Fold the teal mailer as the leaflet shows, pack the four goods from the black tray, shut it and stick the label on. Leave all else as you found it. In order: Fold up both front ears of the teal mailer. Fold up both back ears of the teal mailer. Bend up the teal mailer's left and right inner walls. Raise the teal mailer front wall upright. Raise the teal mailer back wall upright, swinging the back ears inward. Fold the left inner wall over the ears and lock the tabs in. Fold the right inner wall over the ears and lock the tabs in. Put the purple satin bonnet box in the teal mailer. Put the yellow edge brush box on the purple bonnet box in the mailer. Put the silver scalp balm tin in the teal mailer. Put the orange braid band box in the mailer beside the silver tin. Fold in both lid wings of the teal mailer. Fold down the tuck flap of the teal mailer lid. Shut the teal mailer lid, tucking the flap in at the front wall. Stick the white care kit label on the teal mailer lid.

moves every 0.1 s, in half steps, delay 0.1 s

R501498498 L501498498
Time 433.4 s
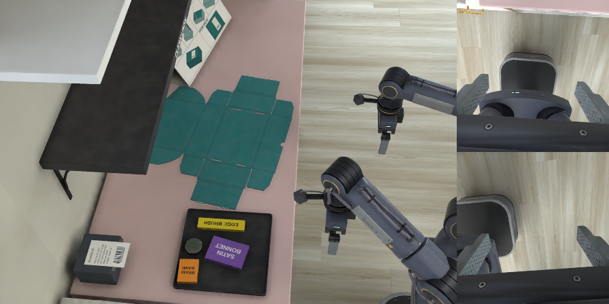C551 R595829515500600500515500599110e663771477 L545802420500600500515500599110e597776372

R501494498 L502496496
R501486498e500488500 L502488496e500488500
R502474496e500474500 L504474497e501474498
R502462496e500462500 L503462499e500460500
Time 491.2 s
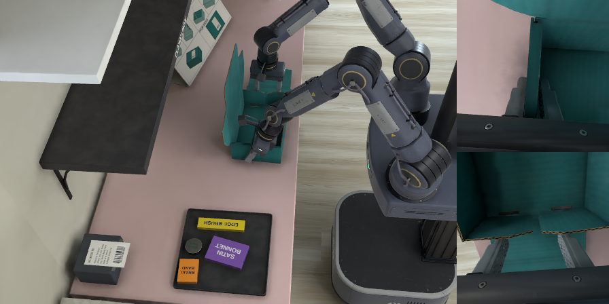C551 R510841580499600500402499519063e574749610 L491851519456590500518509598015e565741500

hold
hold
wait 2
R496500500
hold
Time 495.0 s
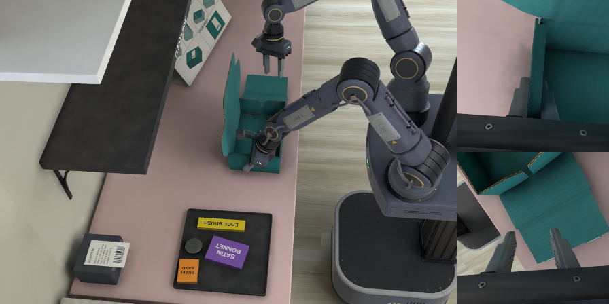C551 R516827590500597474420515559036e589743617 L489851507456589506514500599009e563738487

R497524544469546482472 L495508450499498506500
R489528537469546482500 L496508460
R485532533469546482500 L498510470
R480534526471544482500 L498510478498500504500
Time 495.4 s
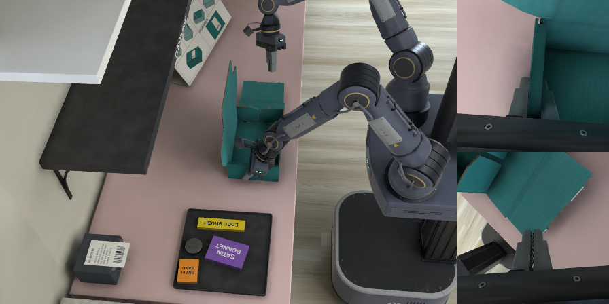C551 R514832599501588453447540575000e587750624 L488851499455589505512500599009e563738482

R476536519469544482500
R471538512469546482500
R470538509469546482500
R470540505469546482500
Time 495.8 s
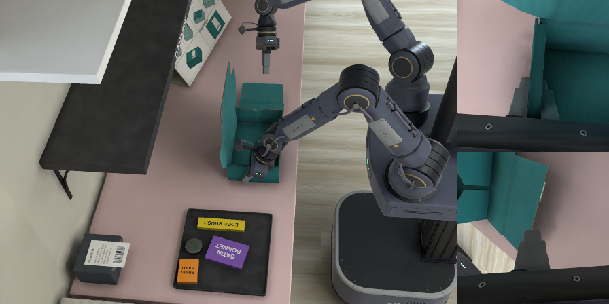C551 R508840603494576436479562576000e583760631 L488851498456590505512500599009e562738480

R472542501471546482500
R477542492477534488500
R482542482488520494500
R489528483
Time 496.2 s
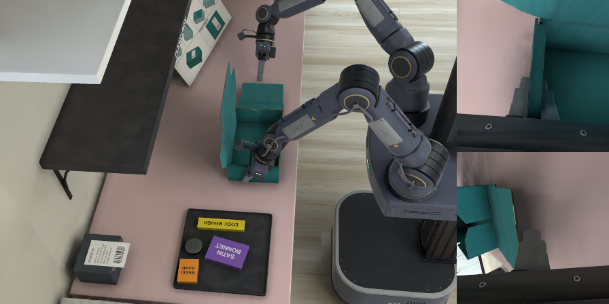C551 R503849603483564426507576564000e581770636 L488851498456590505512500599009e562738480

R497510489500502500500
hold
hold
hold
hold
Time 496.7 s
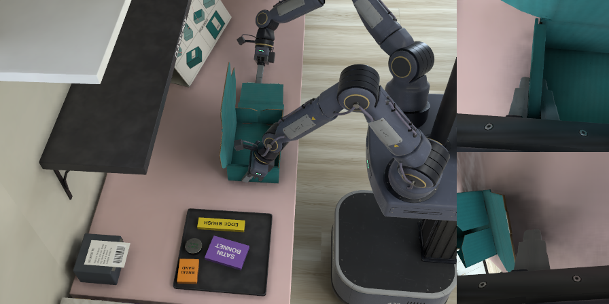C551 R502851601481564425508577564000e579772636 L488851498456590505511500599009e562738480

hold
R504498497
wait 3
R494494486
R487488473500498500500
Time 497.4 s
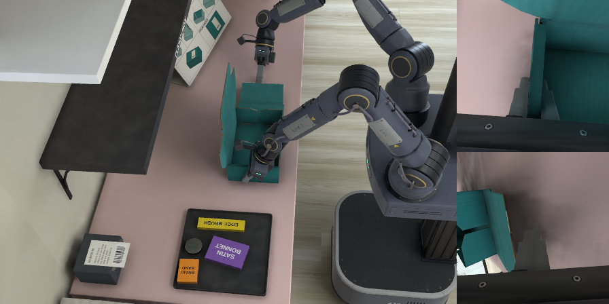C551 R502851601481564425508577564000e579772636 L488851498456590505512501599009e562738480

R490470472503498499500
R495454479504500500514
R500444482512500499500
R500444478517500498534
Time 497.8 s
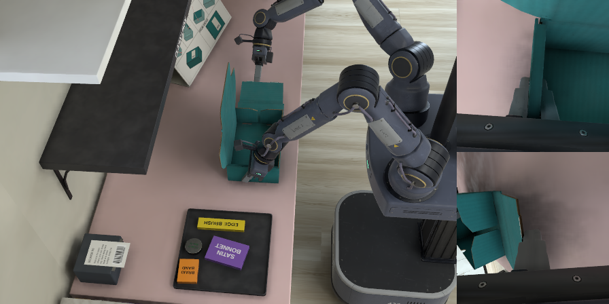C551 R500846596482565426508576565000e579769633 L488851498456590505511501599009e562738480

R498446474520500497500
R496450469517500498533
R494454459513500498500
R496460448507500499520
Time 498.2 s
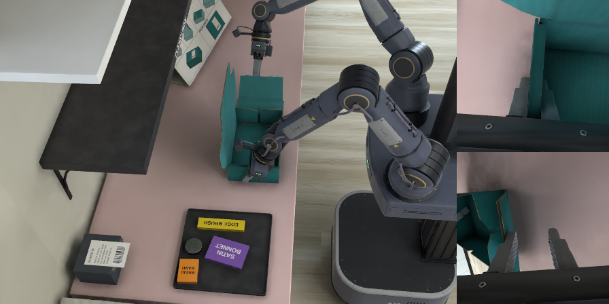C551 R500835591483574435509567574046e580757626 L488851498456590504511501599009e562738481

R493468435500500500500
R493478435495500502500
R495490457
hold
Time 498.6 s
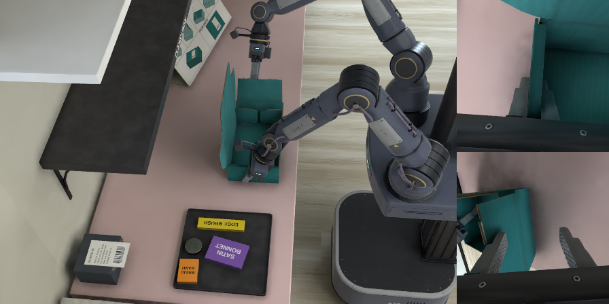C551 R498829580483575436509566575066e580753621 L488851498456590504511501599009e562738481

R502498496
hold
R500498496498500499510
R497494480496498500500
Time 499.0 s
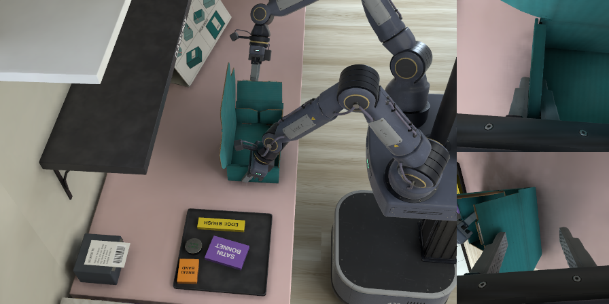C551 R498828578483574435509567574066e580753621 L488851498456590505511501599009e562738481

R495492461493498501518
R493492444492500503500
R492500433495500502510
R491514418497500501500
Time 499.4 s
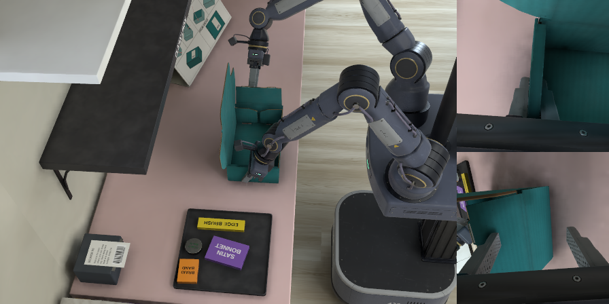C551 R497827570483571432508570571086e578753620 L488851498456590505511500599009e562738480

R489526409500500500487
R493528431513500498500
R498520456529500497500
R500514470539500495500
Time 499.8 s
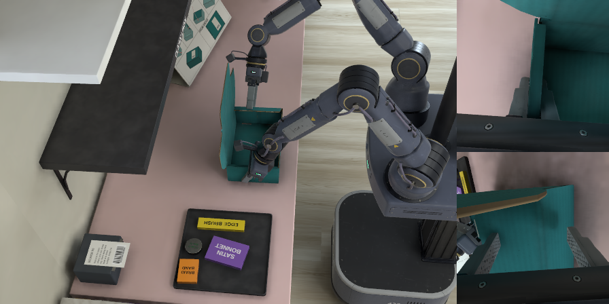C551 R495832555484574435509567574085e572754614 L488851498456590505511500599009e562738480

R500514478541500494484
R498516486539500495500
R499516493536500496500
R501516494533500497500
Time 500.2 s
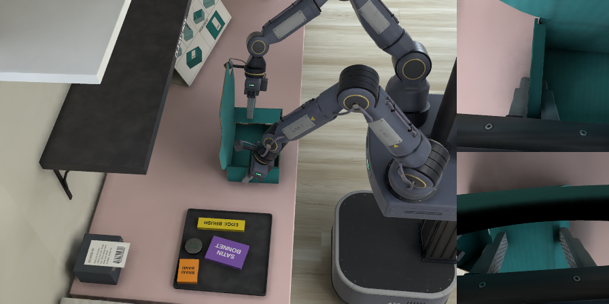C551 R495835551486590458511544589066e569748600 L488851498457590504511501599009e562738481

R502518496534500495492
R503526499537500494500
R503532499541500494486
R503536506537500499500
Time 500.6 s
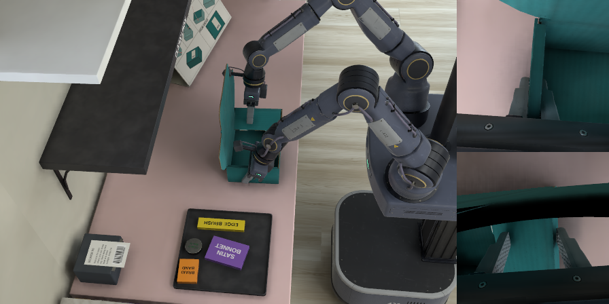C551 R495839552489598483511519598054e567746588 L488851497457590504511501599009e562738481

R504534505526500507488
R504532509512502515500e504494488
R503526506505502525490
R506518510516500529500
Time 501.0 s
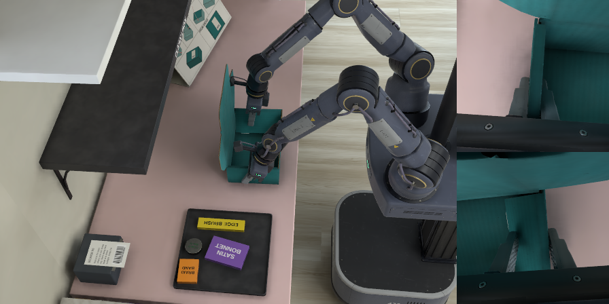C551 R495844554482598500512502599032e566745579 L488851497457590504511501599009e562738480

R507512508532498530490
R505506512536498530490
R503506515532498526490
R503506515523498517490
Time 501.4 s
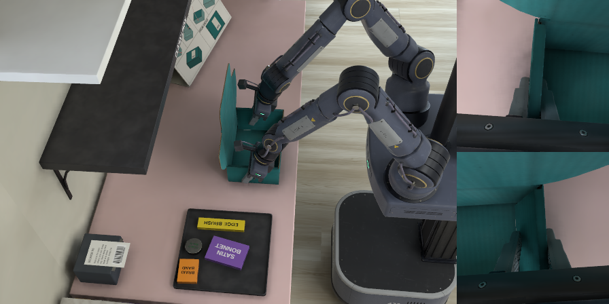C551 R495845556461591515511488599030e572740568 L488851498456590505513501599009e562738480

R503506515514500507490 L499506497501498507500
R504508513511502501490
R503508511509504500490
R503508508500504500490
